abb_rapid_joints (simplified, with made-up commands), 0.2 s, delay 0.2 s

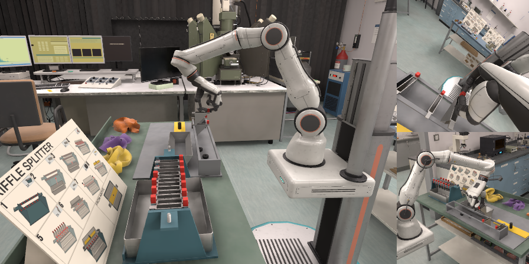R joints 24 22 88 -63 129 106, 449 -262 154, 0 1 -100, -100 -8 0, 0, tips 25 50 154, 26 78 156, 9 64 89, -15 60 80, -31 59 73. Torso joints 436. Base. Camera 555 970 509, -4 -94 -35, -100 4 1
MoveAbsJ [24.0,22.0,87.9,-63.4,129.1,105.8], v10, fine, tool0;
g_MoveTo 0.0;
Set_thumb [24.5,49.9,153.9];
Set_index [26.1,78.0,156.2];
Set_middle [9.4,64.1,89.5];
Set_ring [-14.6,59.9,79.8];
Set_little [-31.1,59.3,72.5];
Set_torso [435.9];
Set_base [0.0,0.0,0.0];

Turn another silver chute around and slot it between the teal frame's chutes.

MoveAbsJ [16.2,15.6,87.6,-72.9,135.1,92.7], v300, fine, tool0;
Set_thumb [24.7,57.7,150.5];
Set_index [27.2,70.3,152.5];
Set_middle [9.4,63.5,89.8];
Set_ring [-14.8,59.6,79.8];
Set_little [-30.5,59.3,72.7];
Set_base [-0.1,0.2,0.0];
